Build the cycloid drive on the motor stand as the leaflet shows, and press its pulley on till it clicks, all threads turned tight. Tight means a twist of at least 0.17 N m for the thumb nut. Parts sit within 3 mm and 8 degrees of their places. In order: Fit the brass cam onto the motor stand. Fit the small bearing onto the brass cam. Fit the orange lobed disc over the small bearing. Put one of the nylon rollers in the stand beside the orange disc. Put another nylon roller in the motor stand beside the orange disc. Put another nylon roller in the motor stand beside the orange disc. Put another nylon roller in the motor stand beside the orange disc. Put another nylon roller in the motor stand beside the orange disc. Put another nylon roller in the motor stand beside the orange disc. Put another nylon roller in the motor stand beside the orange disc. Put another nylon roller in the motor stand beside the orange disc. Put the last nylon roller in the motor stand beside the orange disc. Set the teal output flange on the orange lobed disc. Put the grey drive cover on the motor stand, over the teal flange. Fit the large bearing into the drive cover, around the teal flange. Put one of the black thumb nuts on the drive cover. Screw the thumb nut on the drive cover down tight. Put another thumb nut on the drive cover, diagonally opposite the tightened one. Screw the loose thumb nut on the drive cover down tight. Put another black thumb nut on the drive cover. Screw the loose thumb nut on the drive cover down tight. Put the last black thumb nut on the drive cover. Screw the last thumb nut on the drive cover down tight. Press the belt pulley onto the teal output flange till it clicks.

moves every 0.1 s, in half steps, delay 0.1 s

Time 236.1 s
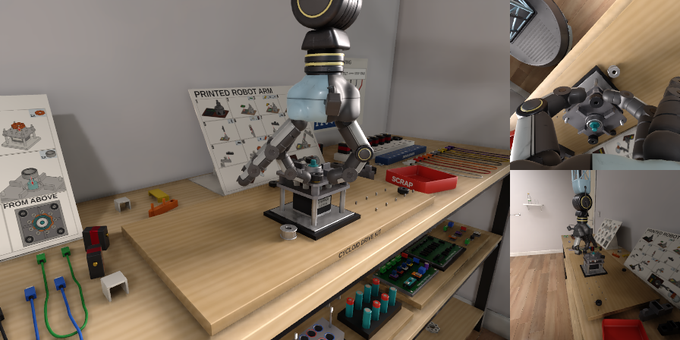C516 R526541378500600500400500508027t500474658i530624657m500524661r470625657e540358373

R482500539
R465502516m500494498
R466500482
R480500461m500499499
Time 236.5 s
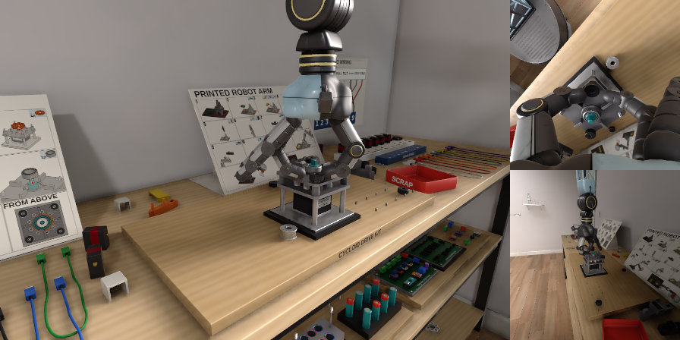C516 R523541383500600500400500509027t500473659i530624657m500523660r470625657e541358376

R509500461
R536500483t500506498
R537500519m500501500
R515498542t500502499
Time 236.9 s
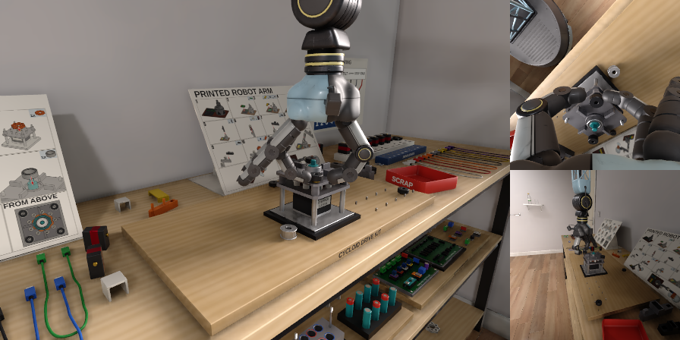C516 R526541378500600500400500508027t500474658i530624657m500524660r470625657e541358373

R482500539t500501500m500497500
R465502516t500499500m500494499
R466500482m500496499
R480498461m500499500
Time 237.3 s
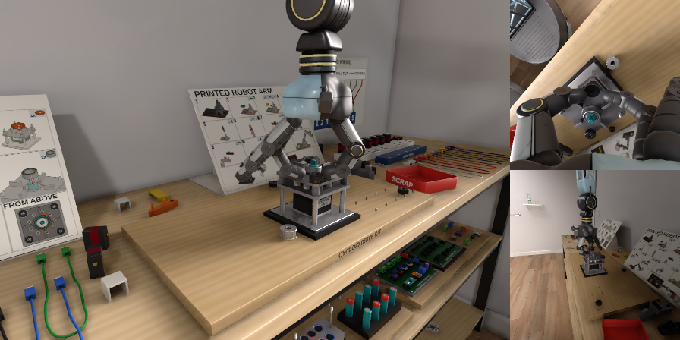C516 R523541383500600500400500508027t500473658i530624657m500523660r470625657e541358376

R510500463t500504499
R536502483t500506499
R539500518
R512498541t500502500
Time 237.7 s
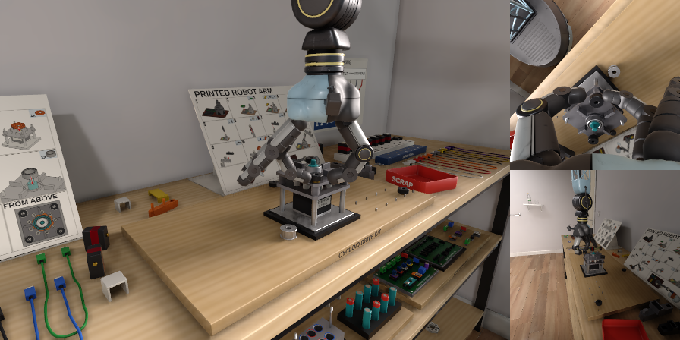C516 R526542378500600500400500508026t500474658i530624657m500524661r470625657e541358373

R482500539t500500499
R466502518t500499500m500494497
R467500484
R480498461t500501500m500499499
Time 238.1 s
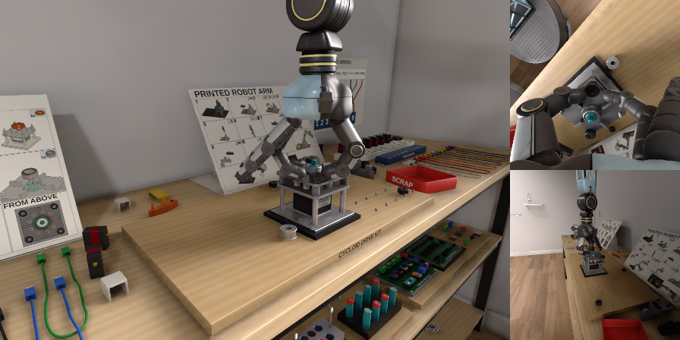C516 R523541384500600500400500508027t500473658i530624657m500523660r470625657e541358377

R509500461
R536502483t500506498
R538500516m500501501
R514498540t500501500
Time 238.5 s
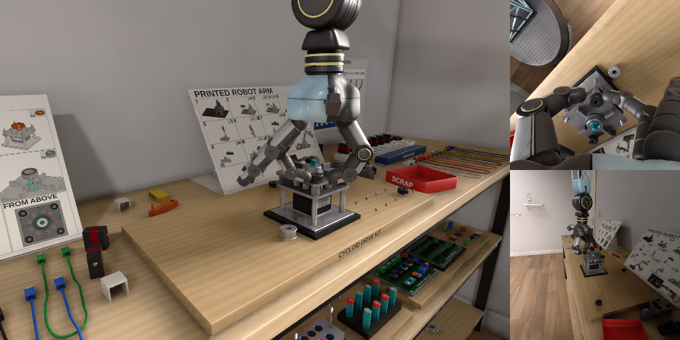C516 R526542378500600500400500508026t500474658i530624657m500524660r470625657e541358373

R483500541
R465502519m500494498
R464500483
R480498458m500499499
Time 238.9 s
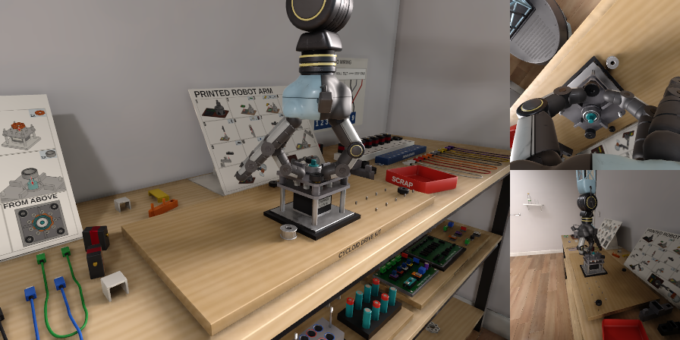C516 R522541384500600500400500508028t500473659i530624657m500523660r470625657e541358377

R511500460
R536502483t500506498
R537500519
R512498541t500501499
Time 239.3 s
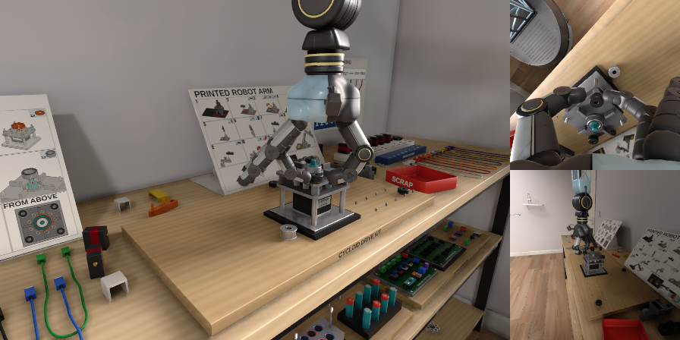C516 R526542378500600500400500508027t500474658i530624657m500524660r470625657e541358373

R482500539
R466502518m500494499
R467500484
R481498460t500501500m500499500
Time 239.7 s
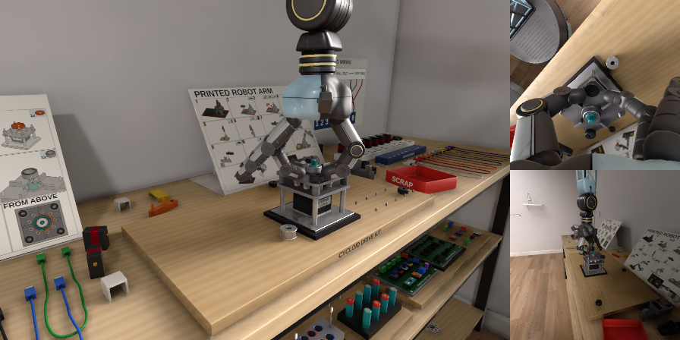C516 R523541384500600500400500508027t500473658i530624657m500523660r470625657e541358377

R509500461
R536502483t500506499
R536502517
R514498540t500501500
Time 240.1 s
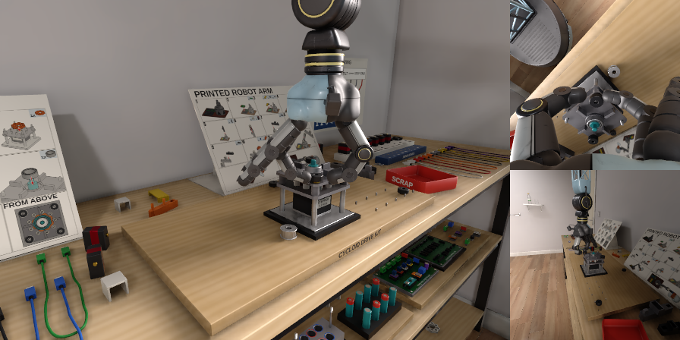C516 R526542378500600500400500508026t500475658i530624657m500524660r470625657e541358373

R483500541
R467500519
R467500484m500497499
R475498461m500499500
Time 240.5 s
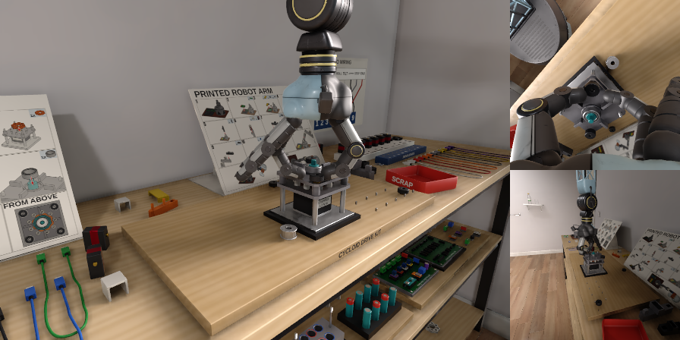C516 R523541384500600500400500508027t500473659i530624657m500523660r470625657e541358377

R482500462t500504498
hold
Rt500507497
Rt500507498
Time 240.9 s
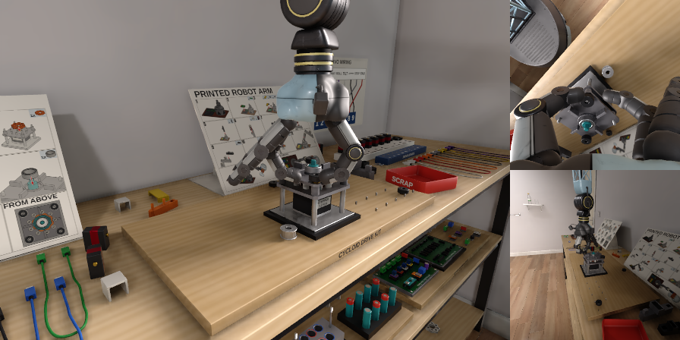C516 R520541378500600500400500508029t500471659i530624657m500523660r470625657e540358371

Rt500507498
R510500502t500507498
R536500499t500507497
R544498511
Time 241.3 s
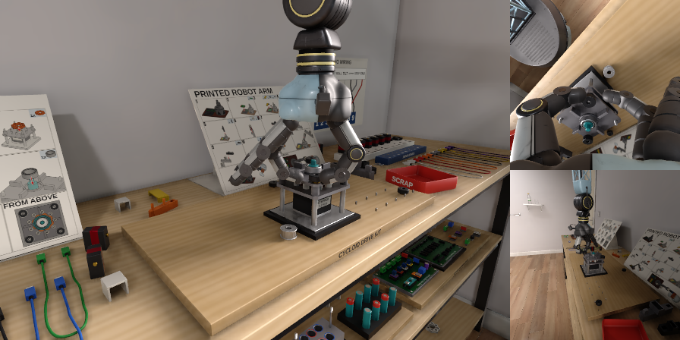C516 R522542378500600500400500509025t500475658i530624657m500523660r470625657e540358371

R527498534t500501499
R494500541t500498501
R473502534t500497502
R465500502t500497501m500495498
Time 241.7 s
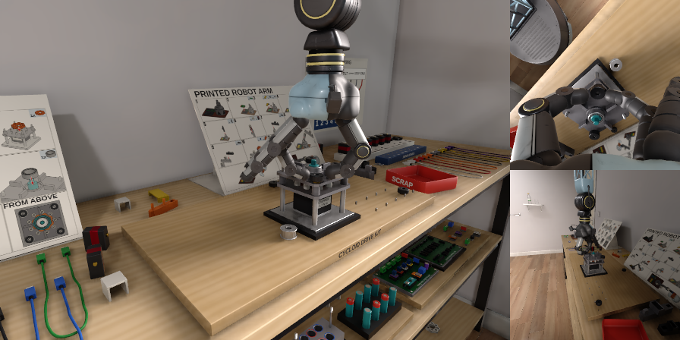C516 R525541383500600500400500508024t500477657i530624657m500525661r470625657e541358377

R472498467t500498501m500499499
R485500458
R504502469
R516502496t500506498
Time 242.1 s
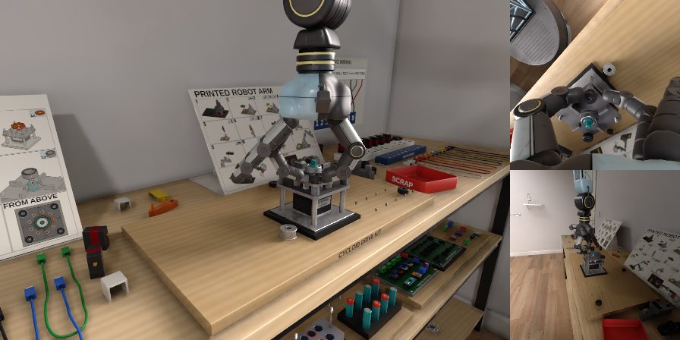C516 R521541379500600500400500508029t500471659i530624657m500523660r470625657e540358373

R516500521
R508498525t500502499
R503500514t500500501
Rt500499500
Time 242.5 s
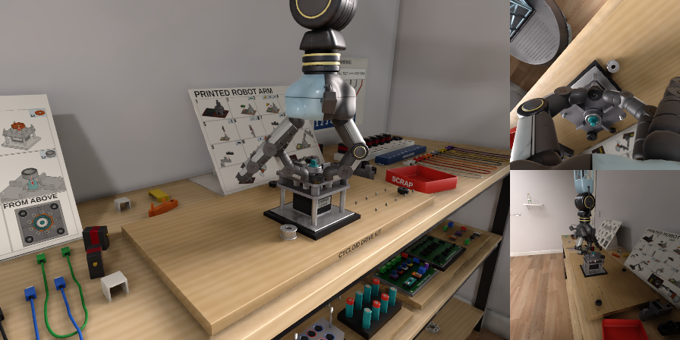C516 R524541381500600500400500509024t500475657i530624657m500523660r470625657e541358375

R500500500t500499500
hold
hold
hold
R500500500500494500500
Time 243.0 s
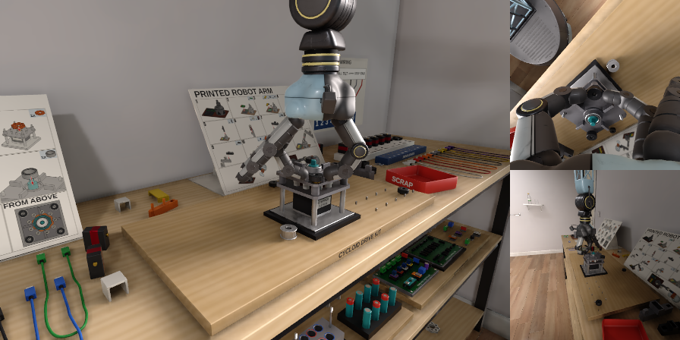C516 R524541382500600500400500509025t500475658i530624657m500523660r470625657e541358376

R500498500500486500500
R500498500500474500500
R502498499500460500500
R502498499500446500500
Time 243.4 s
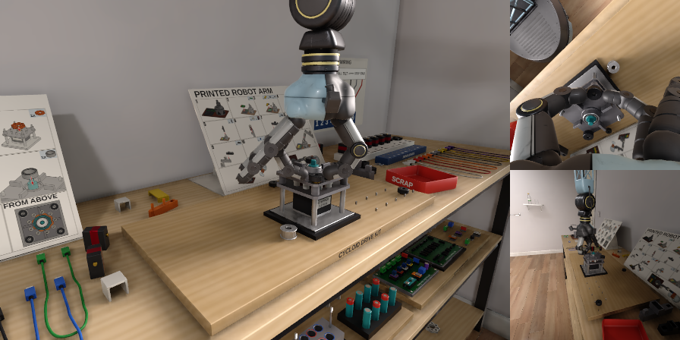C516 R524541382500600500400500499025t500474658i530624657m500523660r470625657e541358376

R500496500500434500500
R499496498500426500500
R502496499500422500500
R502498499500424500500
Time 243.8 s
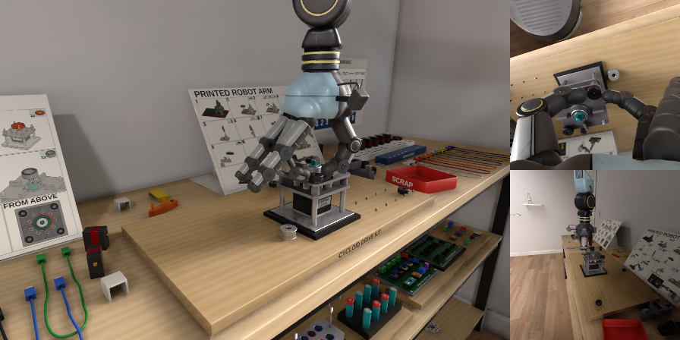C516 R524541381500600500410500456025t500475657i530624657m500523660r470625657e542357377

R500496500500428500500
R500496500500440500500
R500496500500452500500
R502498499500468500500
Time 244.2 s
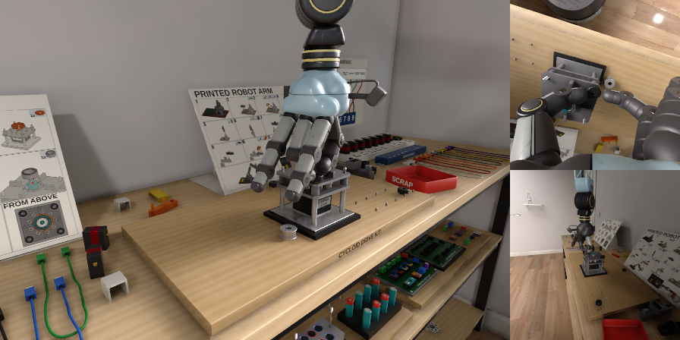C516 R524540381500600500443500418025t500475657i530624657m500523660r470625657e542357378

R500498500500480500500
R500500500500490500500
R500500500
hold
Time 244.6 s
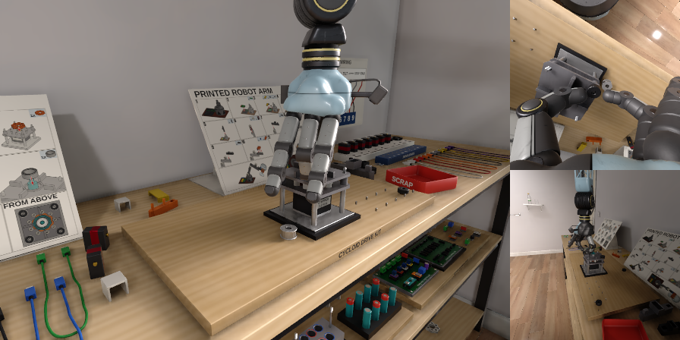C516 R524540381500600500458500409025t500475657i530624657m500523660r470625657e542356379

hold
Rt500503500m500497500
Rt500505500m500495500
hold
R500498500t500500501m500495500
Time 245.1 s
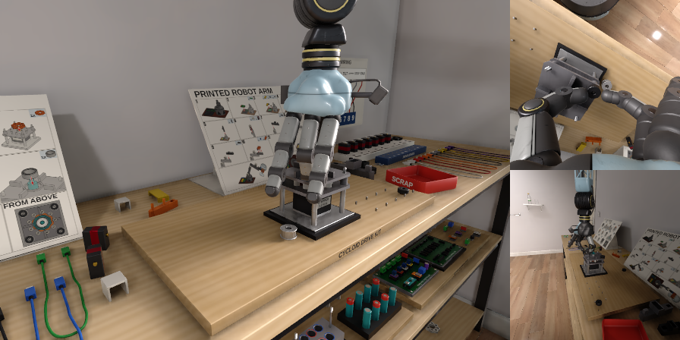C516 R524540381500600501458501409019t500477658i530624657m500520660r470625657e542357379

Rt500498500m500495500
Rm500495500
Rt500507496i500499501m500491495r500498501
Rt500514493i500495504m500481488r500495504
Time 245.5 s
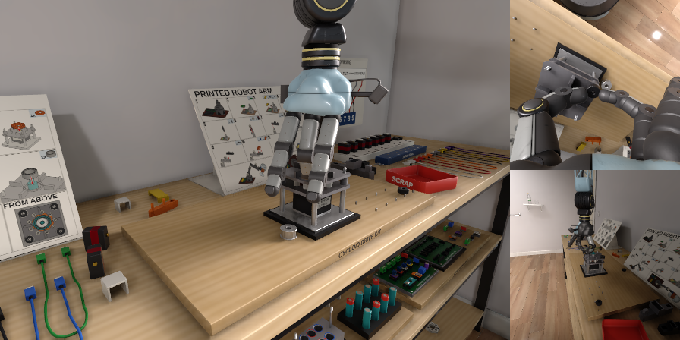C516 R524540381500600500458500409017t500476658i530624657m500516660r470624657e543356378

Rt500520489i500491507m500473481r500493506
Rt500519489i500492506r500492506
Rt500521489i500492506m500471480r500492506
Ri500492505r500492506
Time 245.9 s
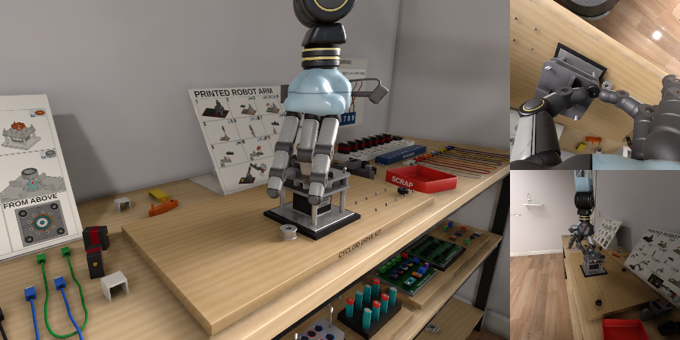C516 R524539381500600501458501409016t500477658i530616664m500517661r470616664e543356378

Ri500492505r500492505
Rt500520488i500492505m500470479r500492505
Ri500492505r500492505
R500502500498504501500i500492505r500492505
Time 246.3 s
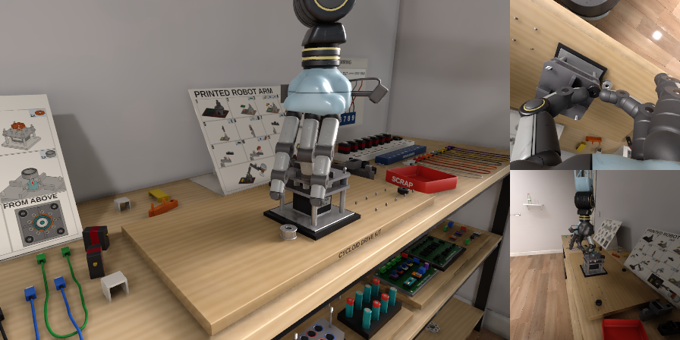C516 R524539381500600501458501409016t500478659i530606670m500517661r470606670e543356378

R500502500498520501500i500492504r500493504
R500502500500538500500
R500502500500548500500
R500502500500550500500i500497501r500498501
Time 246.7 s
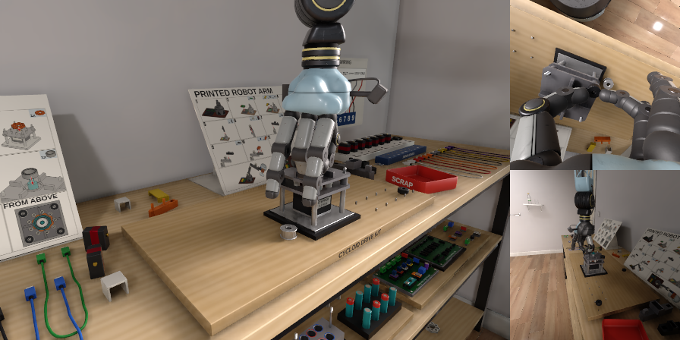C516 R524539381500600501444501417016t500478659i530597675m500517661r470599675e543356378

R501502502500552500500
R501502502500552500500
R499502503500552500500
R499502503500550500500
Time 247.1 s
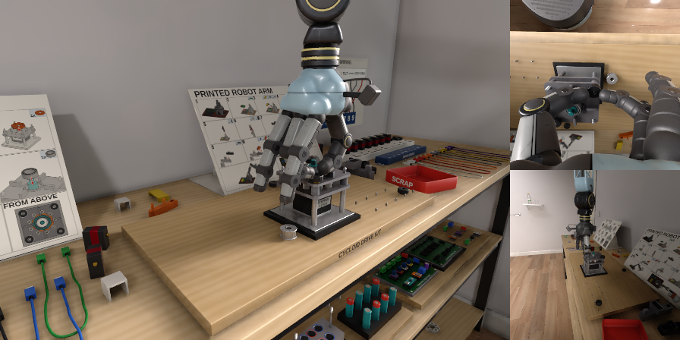C516 R524539381500600500419501442016t500478659i530595676m500517661r470598675e542356377

R499502503500552500500
R499502503500552500500
R501502502501552502500
R501502502501548502500
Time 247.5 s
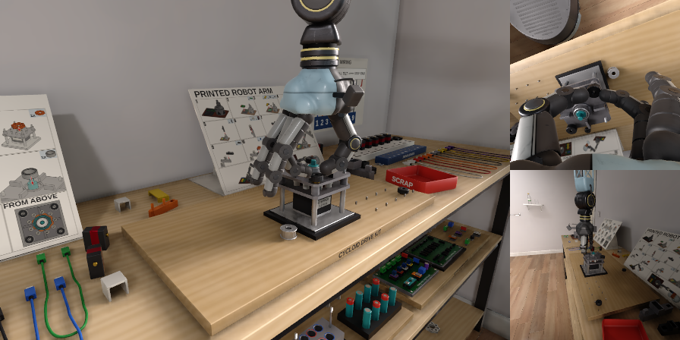C516 R524539381501600500404501472016t500478659i530595676m500517661r470598676e542356376

R501502502500534500500
hold
hold
Rt500515491m500476485
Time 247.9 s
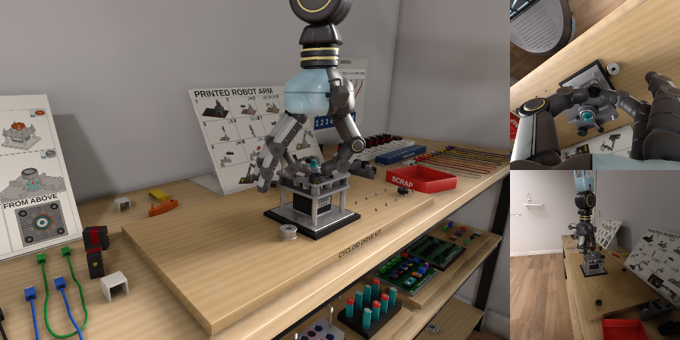C516 R524539381501600500401501490016t500478659i530595676m500517661r470598676e542356375

Rt500505498m500491496
Rt500499500m500500501
Rm500501500
Rt500499500
Rt500498500m500502500
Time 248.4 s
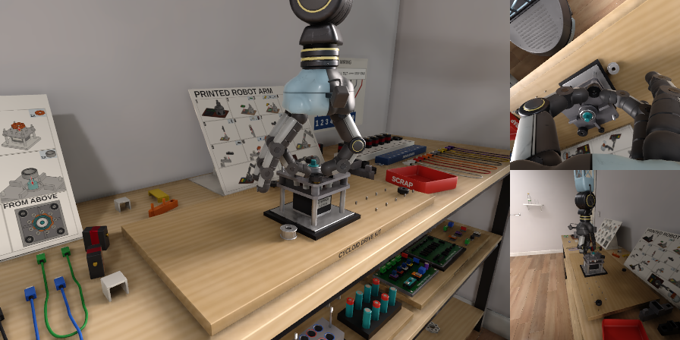C516 R524540382500600500400500491017t500477659i530595676m500518661r470598676e542356376

R500500500t500496500m500504500
Rt500495500i500510495m500508500r500509495
Rt500498499i500517491m500505499r500516491
Ri500517490m500502499r500520487
Rt500501499i500516489r500516488
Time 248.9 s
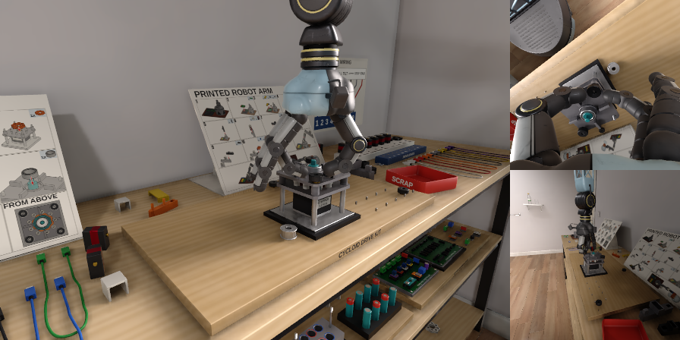C516 R524540382500600500400500491027t500473658i530603672m500524661r470606671e542356376

Rt500501500i500513490r500510492
Ri500510493r500509492
Ri500506495r500508493
Ri500503497r500505496
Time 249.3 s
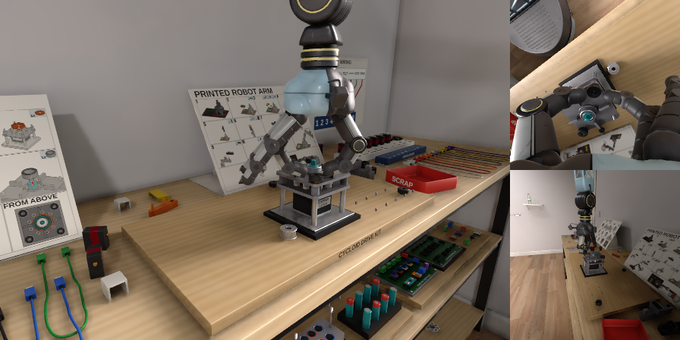C516 R524540382500600500400500491026t500474658i530621660m500524660r470620661e542356376

Rr500505496
R500494500t500498500i500503497m500502500r500502498
R500484500i500503497
R498472505500498500500i500503497
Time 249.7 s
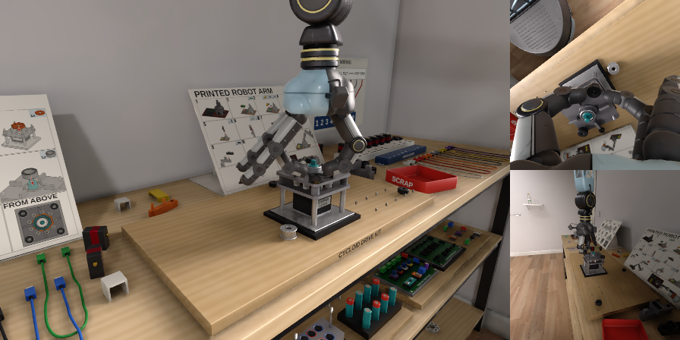C516 R524539382500600500400500491027t500474658i530619662m500524660r470625657e542356375

R497462515500494500500r500502498e515468499
R493466535500488500500i500503497e517470511
R487482557500480500500i500503497
R481500580500472500500
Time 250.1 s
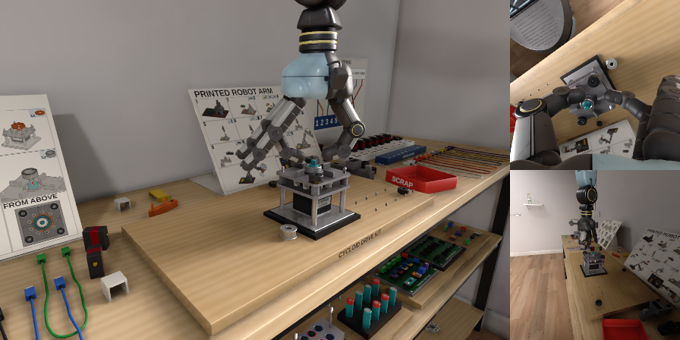C516 R523533385500600500401500487030t500473658i530617663m500526660r470623659e545350376

R473512600500464500500
R471520612500458500500
R470528615500458500500i500506495
R470536615498458501500
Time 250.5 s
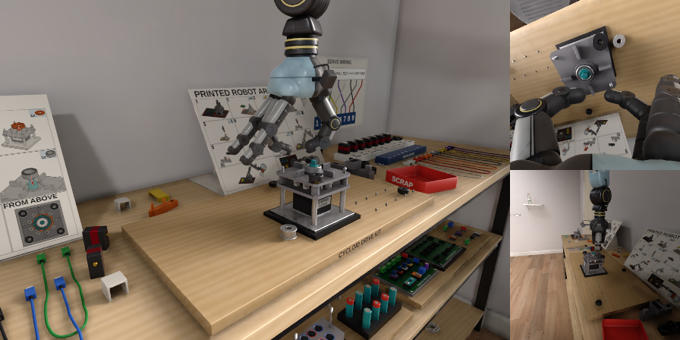C516 R518534403500600500407500463030t500473658i530615665m500526660r470623659e547354390

R469542613498458501500
R472546610501460502500i500505496
R472544602501462502500i500505496
R476544585501468502500i500505496e512562562
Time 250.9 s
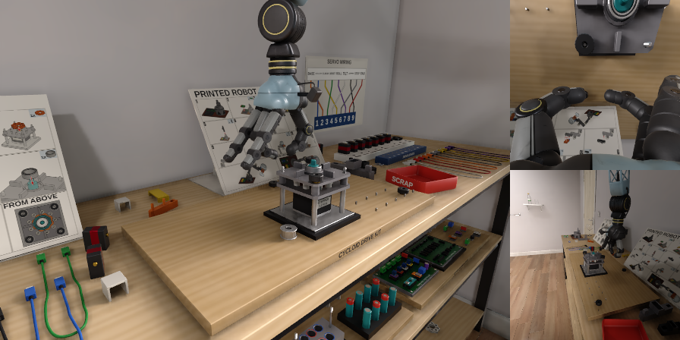C516 R512542427501600500422500437030t500473658i530619662m500526660r470623659e550366409

R484548565501478502500i500504496e505562545
R491546539501488502500e500550527
R495536516501494502500e498536513
R497522504
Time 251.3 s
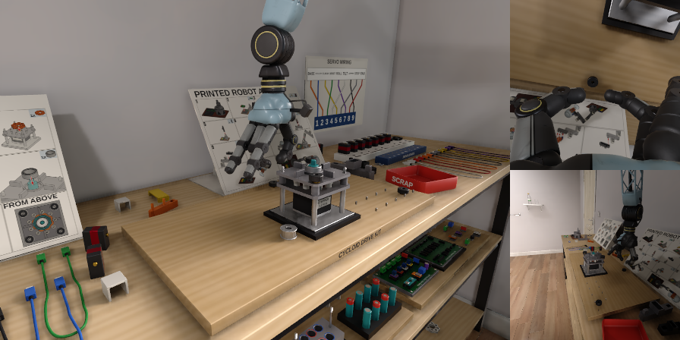C516 R509552441501600500434500425030t500473658i530623658m500526660r470623659e552378420

hold
hold
hold
hold
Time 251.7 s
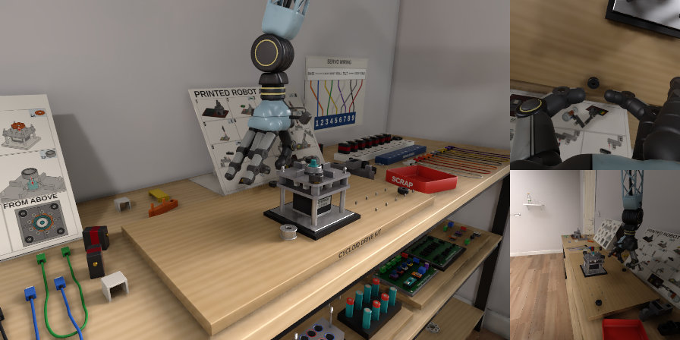C516 R508555441500600500435500424030t500473658i530624657m500526660r470623659e552381420

hold
R500508500
R501518502
R501532502
R501538502
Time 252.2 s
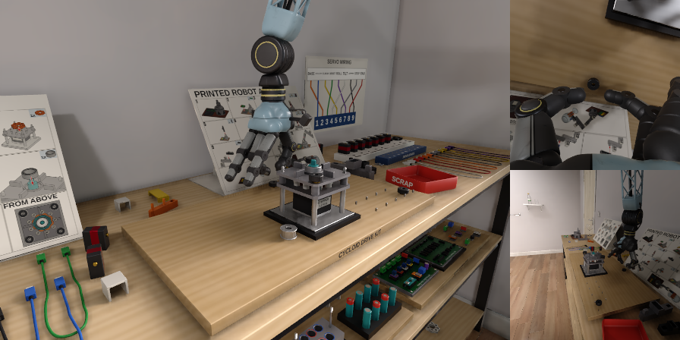C516 R508557441500600500435500424030t500473658i530624657m500526660r470623659e551382420

R502536499
R500524500
R500510500
hold
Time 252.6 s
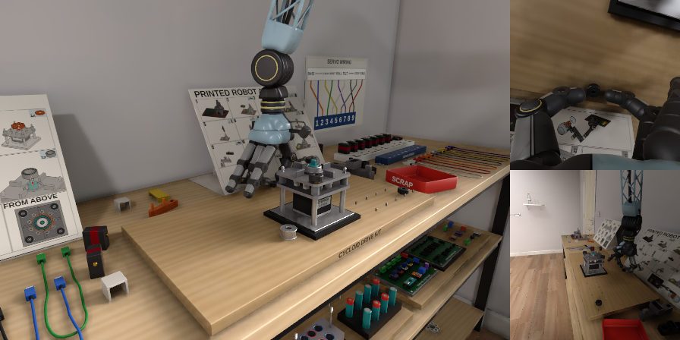C516 R508563441500600500435500424030t500473658i530624657m500526660r470623659e550389421

R501500502
hold
R500500500
Rt500503500m500496500r500502498
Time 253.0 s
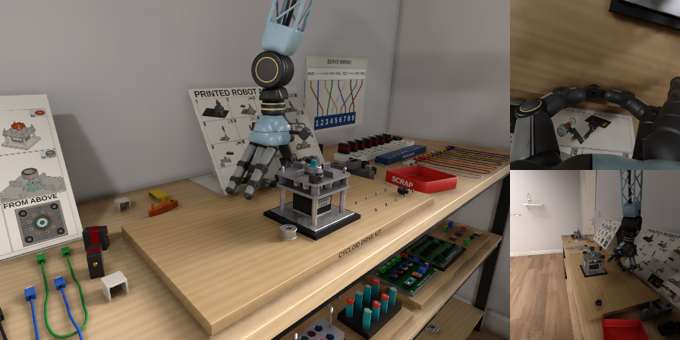C516 R508564442500600500435500424030t500473658i530624657m500526660r470623659e550389421

R500500500t500505500m500494500
hold
Rt500504500m500494500
Rt500503500m500494500
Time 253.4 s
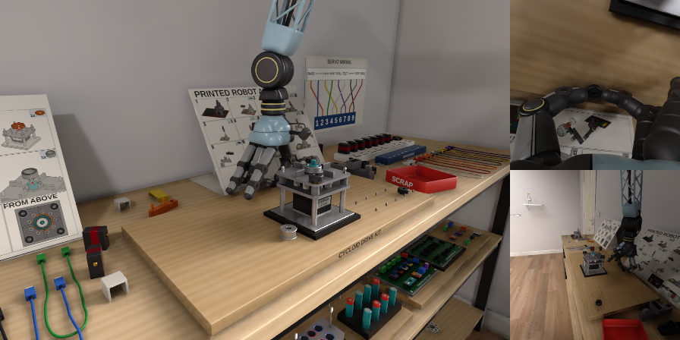C516 R508564442500600500435500424021t500477658i530624657m500520660r470622660e550389421

Rt500498500m500498500
Rt500501498i500498502m500495497r500502498
Ri500495505r500499500
Rt500504498i500494505m500495497r500499501
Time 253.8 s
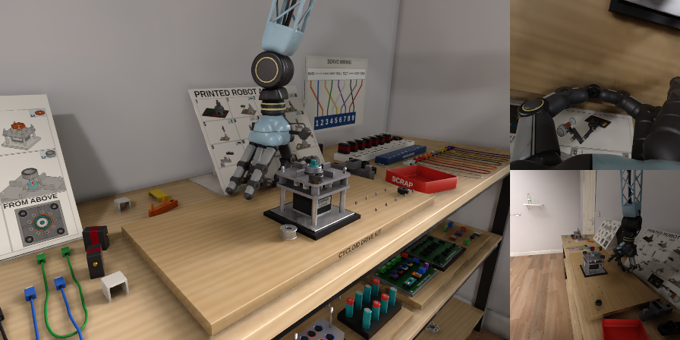C516 R508564442500600500435500424018t500476658i530624658m500517660r470621660e550389421

Ri500494505r500499501
Ri500497502m500496499
Ri500496503
Ri500496503r500499500
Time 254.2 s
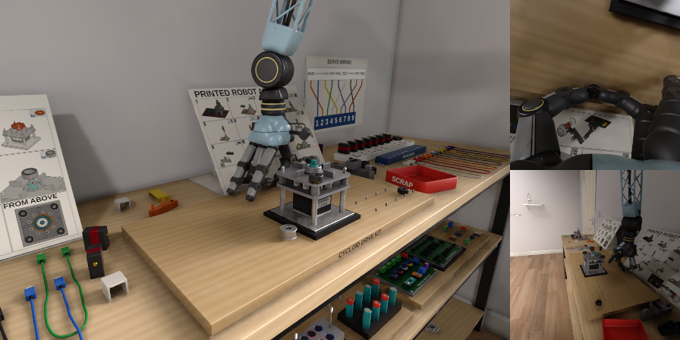C516 R508564442500600500435500424017t500477657i530617663m500517660r470619662e550389421

R500498500
R500490500t500504499i500496503m500494498r500499501
R500476500t500505498i500496503m500493497r500493505
R500452500
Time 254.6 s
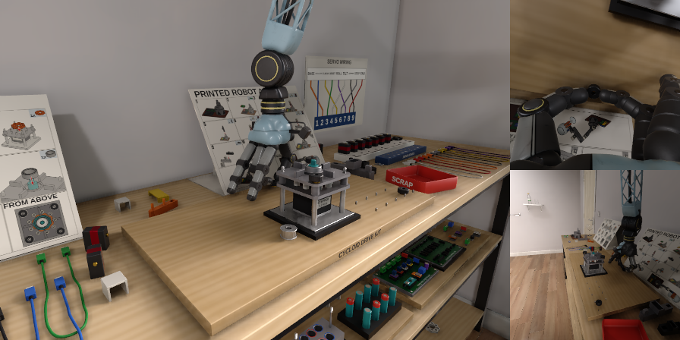C516 R508563442500600500435500424017t500477658i530613666m500517660r470618663e551388421

R501428497t500506497i500497502m500492496r500496503
R501406484500494500500t500507497i500497502m500491496r500496503
R502396465500486500500i500497502m500490496r500495503
R502402436500474500500i500496502m500489495r500496502
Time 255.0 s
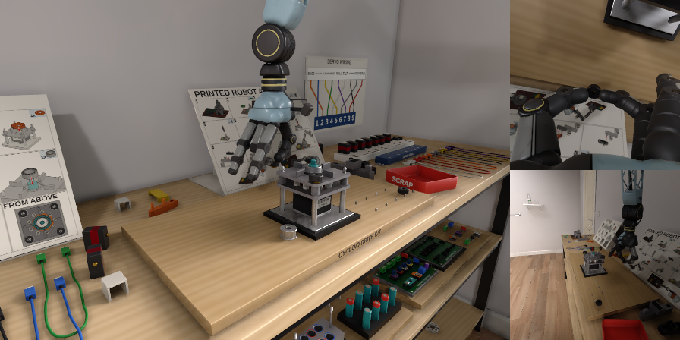C516 R508547440500600500437500423017t500477658i530609669m500517660r470611668e553376419

R505420410499464498500t500508496m500488494r500497502
R505448389499454498500t500509496i500496502m500487494r500495503
R505470380499452498500i500494503r500494503
R505486380499452498500t500510495i500493504m500486493
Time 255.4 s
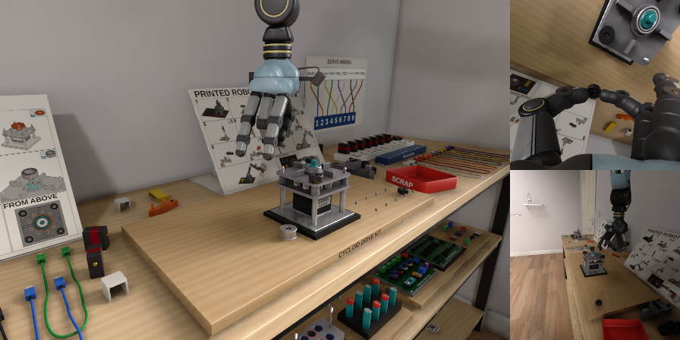C516 R509533421499600500459500409017t500477658i530605671m500517660r470605672e554359410

R506496391499456498500i500493504r500495502
R506502411500464500500i500494503r500494503
R506506434499474498500
R503512462497486499500
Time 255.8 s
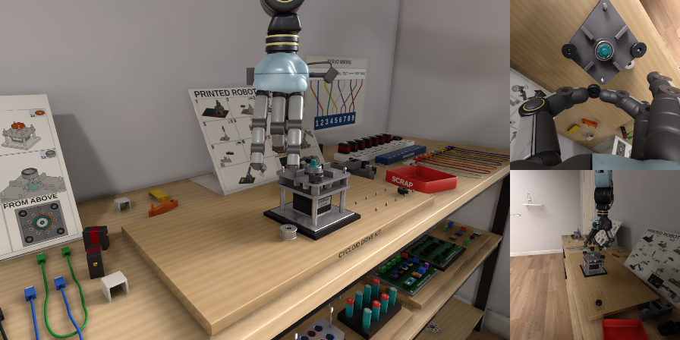C516 R510532400500600501487501401016t500478658i530597676m500517661r470598675e550354397

R502518483497494499500
R501514497
R499504498
hold
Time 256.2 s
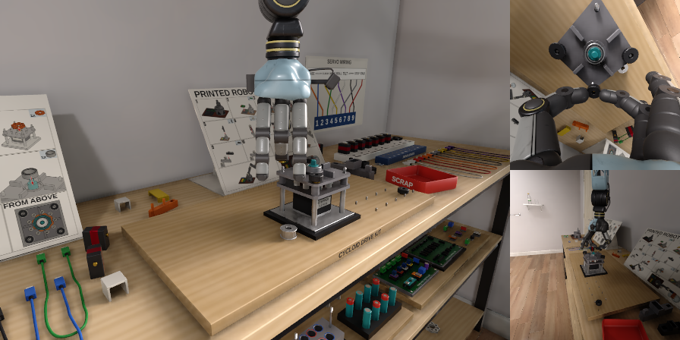C516 R510535397500600500492500400016t500478658i530596676m500517661r470596676e548357395

hold
R501500502
hold
hold
hold
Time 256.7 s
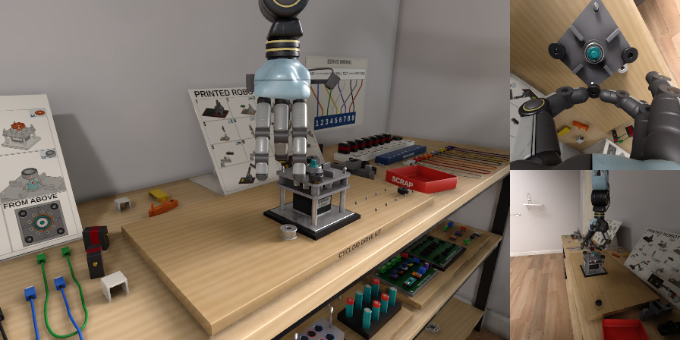C516 R510535397500600500491500400016t500478658i530596676m500517661r470596676e548357396

R502502504
R502504508
hold
hold
R502502499
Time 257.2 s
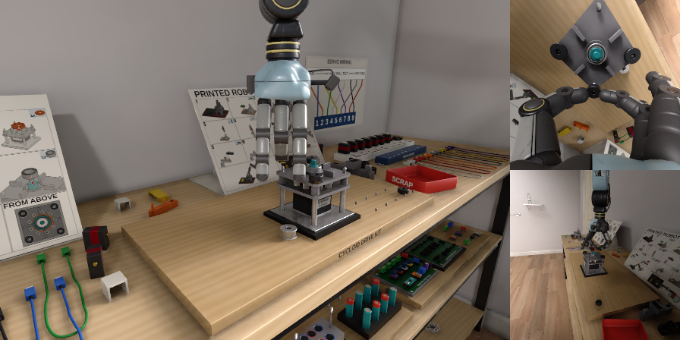C516 R510535398500600500491500400016t500478658i530596676m500517661r470596676e548357396

R502506499
R500512500
R500514500
R500510500
